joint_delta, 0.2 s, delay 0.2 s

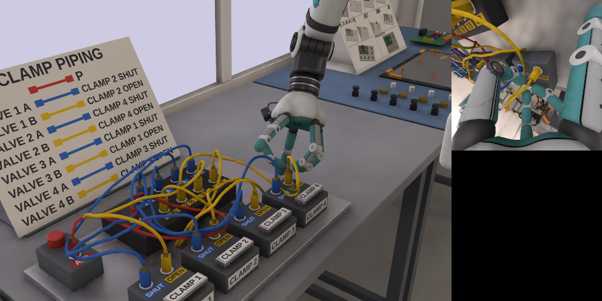R joints 5 43 116 48 50 114, 456 109 86, -21 58 -79, -94 -34 0, 18, tips 0 -17 133, 111 -36 131, 10 13 132, -10 14 132, -112 -37 129. Torso joints 802. Base. Camera -2 843 558, 57 -69 -45, -77 -64 -1

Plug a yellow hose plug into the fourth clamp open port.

R521445508450540540521t500488499i502499498m507511500r493510500l500500500 B500500500
